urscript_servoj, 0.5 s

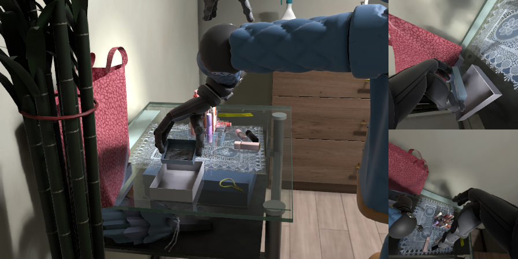R joints 112 35 -80 107 -108 93 -110, 538 -128 389, 0 0 -100, 100 0 0, 96, tips 17 -13 122, 29 106 124, 6 107 125, -18 107 121. L joints 91 -1 -112 71 53 -94 91, 580 64 88, -10 41 -91, -94 -34 -5, 74, tips 16 -1 124, 28 -94 125, 6 -90 125, -16 -87 121. Torso joints 330. Camera 20 982 550, 46 -81 -36, -88 -48 -3
servoj([1.9496, 0.6184, -1.3883, 1.8724, -1.8766, 1.6207, -1.9240]) # right
rq_move(0) # right
set_thumb([0.017, -0.013, 0.122]) # right
set_index([0.029, 0.106, 0.124]) # right
set_middle([0.006, 0.107, 0.125]) # right
set_ring([-0.018, 0.107, 0.121]) # right
servoj([1.5844, -0.0161, -1.9569, 1.2395, 0.9218, -1.6392, 1.5946]) # left
rq_move(58) # left
set_thumb([0.016, -0.001, 0.124]) # left
set_index([0.028, -0.094, 0.125]) # left
set_middle([0.006, -0.090, 0.125]) # left
set_ring([-0.016, -0.087, 0.121]) # left
set_torso([0.330])

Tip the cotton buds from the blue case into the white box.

servoj([1.5842, -0.0146, -1.9578, 1.2422, 0.9203, -1.6387, 1.5974]) # left
rq_move(92) # left
set_thumb([0.017, -0.011, 0.124]) # left
set_index([0.027, -0.085, 0.126]) # left
set_middle([0.006, -0.097, 0.125]) # left
set_ring([-0.016, -0.094, 0.121]) # left
